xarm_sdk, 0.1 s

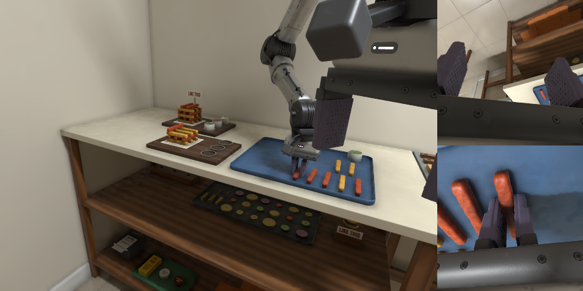R 154 -154 19, 0 0 -100, 56 -83 0, 13. L 461 229 265, 0 0 -100, 0 -100 0, 94. Base. Camera 680 353 346, -42 -84 -35, -90 44 4
right.set_servo_cartesian([154.0, -154.1, 18.8, -179.8, 0.2, 34.3])
right.set_gripper_position(121)
left.set_servo_cartesian([460.7, 229.2, 265.4, 180.0, 0.0, 0.0])
left.set_gripper_position(850)
base.move(0.0, 0.0, 0.0)

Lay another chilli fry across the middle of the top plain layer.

right.set_servo_cartesian([154.3, -154.4, 24.3, -179.8, 0.2, 34.3])
right.set_gripper_position(103)
base.move(0.0, 0.1, 0.0)
